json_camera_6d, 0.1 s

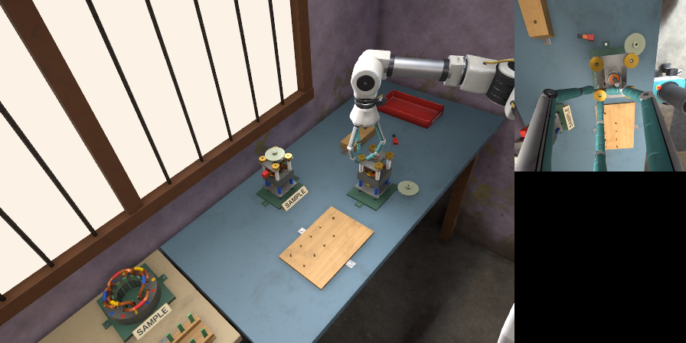R 341 -49 1204, 15 72 68, 15 66 -73, 27, tips 0 -20 199, 14 12 199, -18 10 200. Base. Camera 1004, -15 -72 -68
{"arm": {"position": [0.341, -0.049, 1.204], "rotation": [0.978, -0.210, 0.005, 0.146, 0.662, -0.735], "gripper": 0.027, "thumb": [0.000, -0.020, 0.199], "index": [0.014, 0.012, 0.199], "middle": [-0.018, 0.010, 0.200]}, "base": [0.000, 0.000, 0.000]}

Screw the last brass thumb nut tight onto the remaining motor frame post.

{"arm": {"position": [0.341, -0.049, 1.203], "rotation": [0.978, -0.210, 0.005, 0.146, 0.662, -0.735], "gripper": 0.027, "thumb": [0.000, -0.021, 0.200], "index": [0.017, 0.010, 0.200], "middle": [-0.017, 0.010, 0.200]}, "base": [0.000, 0.000, 0.000]}
